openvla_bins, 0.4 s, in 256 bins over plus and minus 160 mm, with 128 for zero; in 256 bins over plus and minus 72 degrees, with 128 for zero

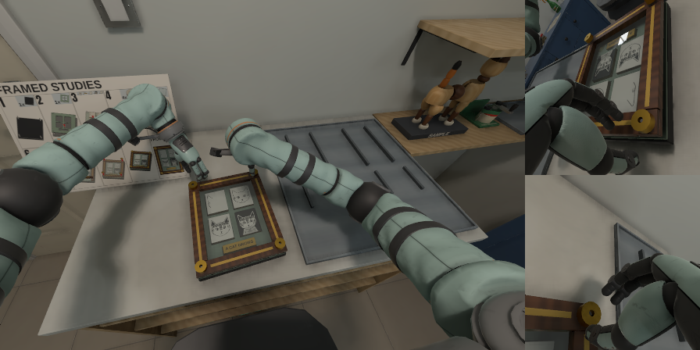R -20 -23 594, -4 65 76, 29 -71 64, 34, tips 13 16 104, 21 62 105, 5 63 106. L -193 -4 571, -2 64 77, -84 -43 33, 34, tips 12 -16 104, 20 -62 106, 5 -62 105. Base. Head -12 42. Camera 512, 3 -64 -76

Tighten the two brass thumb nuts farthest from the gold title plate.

128 126 126 128 128 128 107 128 128 128 128 128 128 128 128 128 128 126 126 128 128 128 110 128 128 128 128 128 128 128 128 128 128 128 128 128 128
